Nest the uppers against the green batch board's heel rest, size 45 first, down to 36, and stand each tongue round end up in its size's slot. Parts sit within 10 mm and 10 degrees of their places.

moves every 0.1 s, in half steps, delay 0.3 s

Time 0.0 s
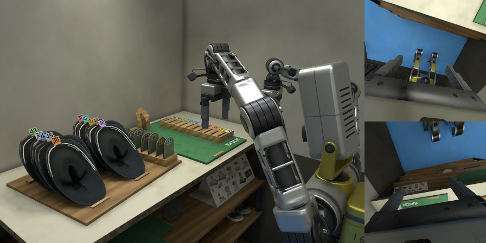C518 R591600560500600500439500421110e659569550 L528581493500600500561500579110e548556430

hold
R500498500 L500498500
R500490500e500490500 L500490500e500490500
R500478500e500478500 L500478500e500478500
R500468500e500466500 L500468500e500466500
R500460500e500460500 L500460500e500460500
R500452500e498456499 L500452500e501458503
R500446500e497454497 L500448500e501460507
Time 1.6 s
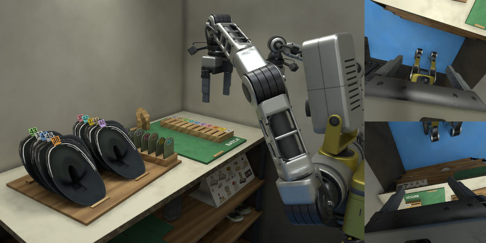C518 R591578560500600500439500421110e658548549 L528560493500600500561500579110e548537431

R500458500e500458500 L500458500e500458500
R500456500e500458500 L500456500e500458500
R500458500e500458500 L500458500e500458500
R500460500e500458500 L500460500e500458500
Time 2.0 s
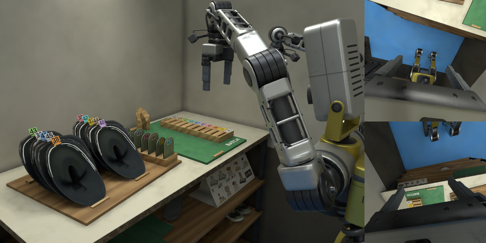C518 R591571560500600500439500421110e658539549 L528552493500600500561500579110e548527431

R500462500e500460500 L500462500e501458498
R500460500e500460500 L500460500e501458498
R500460500e500458500 L500458500e500458500
R500458500e500458500 L500458500e500458500
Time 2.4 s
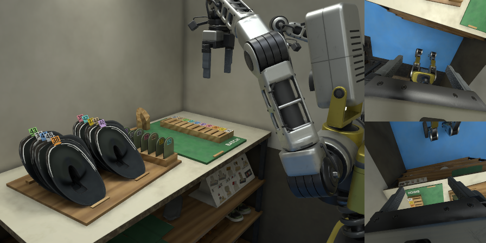C518 R591561560500600500439500421110e658530549 L528542493500600500561500579110e548518432

R500460500e500460500 L500460500e498458499
R500466500e501462503 L500466500e498458495
R500476500e503466503 L500476500e499462493
R500486500e502480501 L500486500e500476496
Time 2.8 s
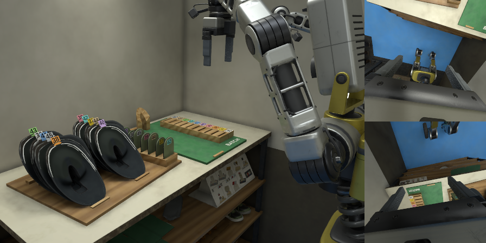C518 R591551560500600500439500421110e658521549 L528532493500600500561500579110e548509431

hold
hold
hold
B500500494
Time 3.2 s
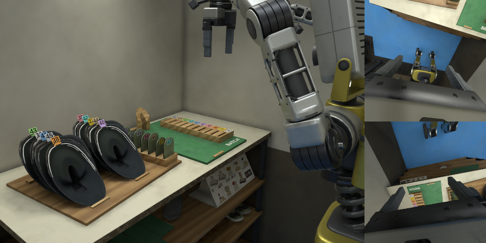C518 R591546560500600500439500421110e659514550 L529527493500600500561500579110e548502430

B500500482
B500500469
B500500456
R502500501 L501498503 B500500445
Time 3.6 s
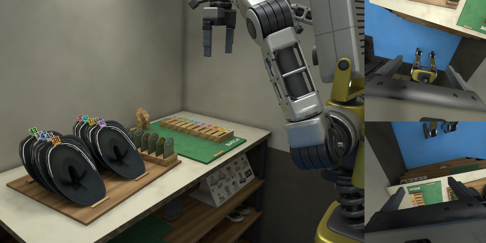C518 R591546560500600500439500421110e659514549 L528527493500600500561500579110e548502431

B500500436
R502500501 L502500501 B500500430
B500500426
R503500499 B500500424
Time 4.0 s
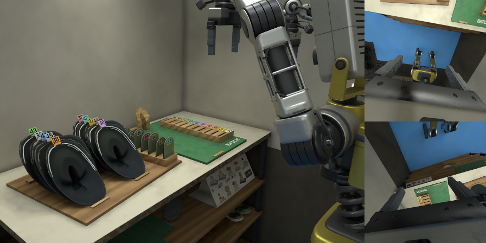C518 R603546562500600500431500428110e671514544 L533527503500600500569500572110e546502440

B500500425
B500500429
B500500435
B500500443
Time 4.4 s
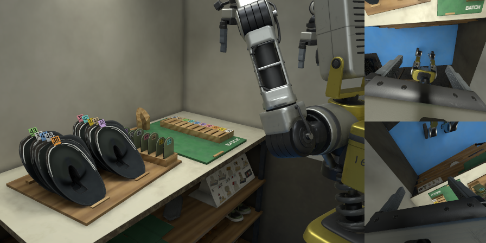C518 R631546563500600500415500447110e691514530 L549527522500600500584500554110e546502456

B500500454
R497498501 B500500466
B500500479
B501500491
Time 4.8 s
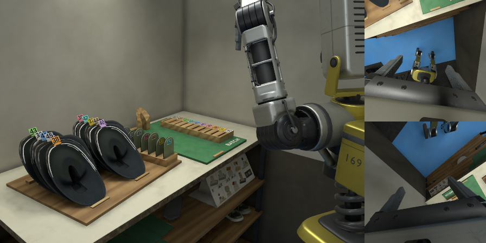C518 R653546558500600500407500464110e705515515 L565527534500600500593500536110e549502471

R497500501 L496500498 B507500499
B518500501
B532500501
B543500500
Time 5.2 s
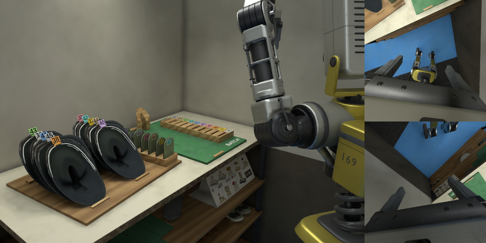C518 R661546556500600500404500471110e710514508 L571527538500600500596500529110e550502476

B552500500
B559500500
B563500500
B564500500
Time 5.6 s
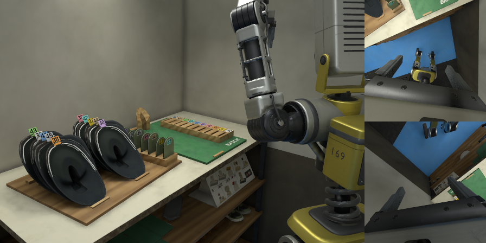C518 R656546567500600500404500471110e706514520 L567527549500600500596500529110e546502487

B563500500
B560500500
B554500500
B546500500
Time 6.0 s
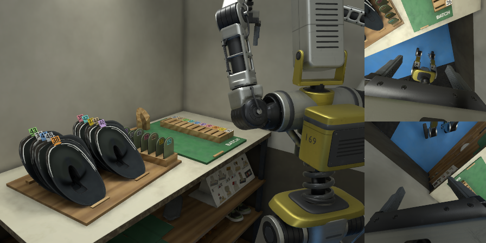C518 R649546593500600500404500471110e698514546 L559527575500600500596500529110e539502512

B536500500
L502498496 B524500500
B511500500
B502500502
